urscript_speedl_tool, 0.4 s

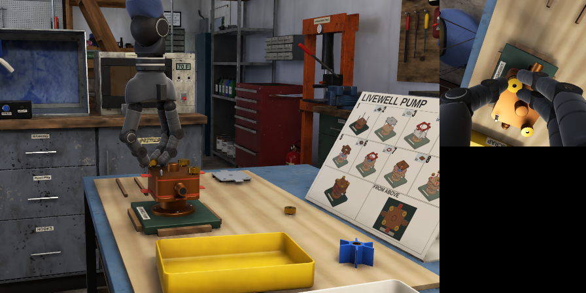R -141 196 1056, 0 100 0, 78 -1 63, 12, tips 0 -18 176, 15 16 177, -15 17 178. Base. Camera 331, 0 16 99, 100 -1 0

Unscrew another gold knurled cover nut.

speedl(in_tool([0.001, 0.002, 0.000, 0.00, 0.00, 0.57]), a=5)
rq_move(227)
set_thumb([0.000, -0.023, 0.006])
set_index([0.000, 0.014, 0.002])
set_middle([0.000, 0.018, 0.002])
set_base([0.000, 0.000, 0.000])
